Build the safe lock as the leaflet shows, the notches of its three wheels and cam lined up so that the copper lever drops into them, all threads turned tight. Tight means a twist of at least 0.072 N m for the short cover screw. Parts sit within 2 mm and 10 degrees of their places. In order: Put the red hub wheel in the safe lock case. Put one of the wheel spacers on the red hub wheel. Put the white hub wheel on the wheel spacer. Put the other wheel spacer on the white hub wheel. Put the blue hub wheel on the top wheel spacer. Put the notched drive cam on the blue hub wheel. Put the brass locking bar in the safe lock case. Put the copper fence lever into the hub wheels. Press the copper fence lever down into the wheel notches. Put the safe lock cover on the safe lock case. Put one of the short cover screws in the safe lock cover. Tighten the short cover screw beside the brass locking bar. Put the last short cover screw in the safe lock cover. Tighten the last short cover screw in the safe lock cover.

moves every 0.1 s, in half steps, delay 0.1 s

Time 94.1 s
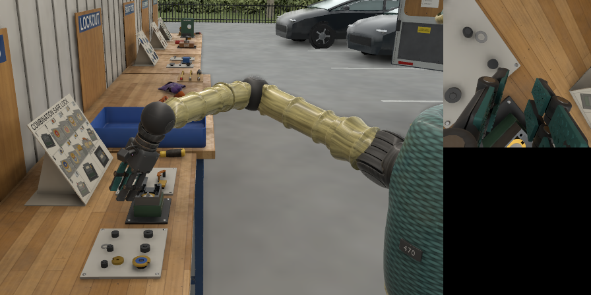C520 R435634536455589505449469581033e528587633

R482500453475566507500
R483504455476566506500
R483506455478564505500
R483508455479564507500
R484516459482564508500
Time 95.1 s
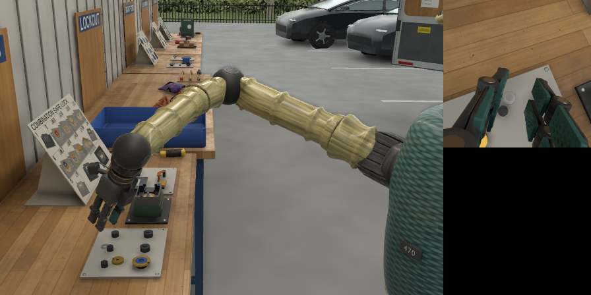C520 R426645516461588528561501580033e506576604

R502526499503514501500
R503510501e497496493
hold
hold
hold
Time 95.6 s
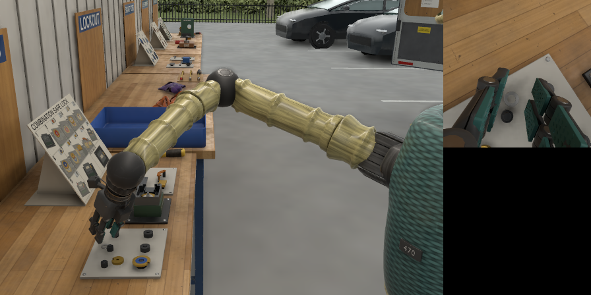C520 R426652516464587535570500571033e503576599

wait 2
R500500500
hold
R498500501
R500500500
hold
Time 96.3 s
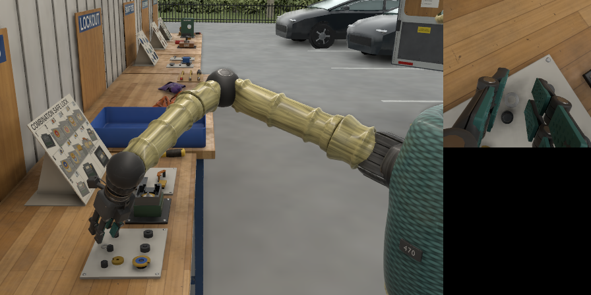C520 R426652516464587535570500571033e503576599

hold
R501498497
R499504498500500500490
R499514498
R499520498501502502491
R499516498
R501510497500500500500
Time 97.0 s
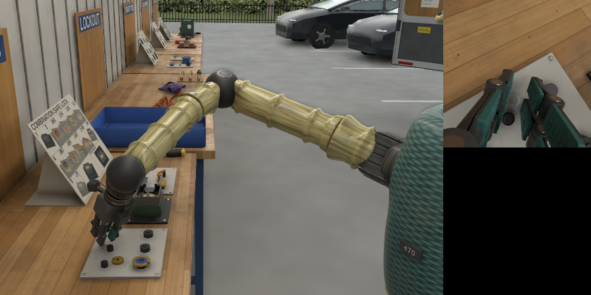C520 R426655516464586535570500571021e502577598

R502504499
hold
hold
R502500499
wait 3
R500502500500500500496
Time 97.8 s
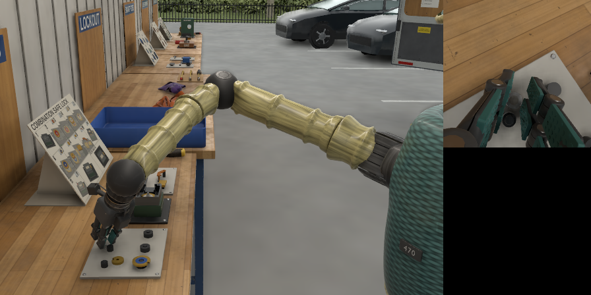C520 R426657515464586535570500571021e502578598

hold
R500504500
R501504497
R501504497
hold
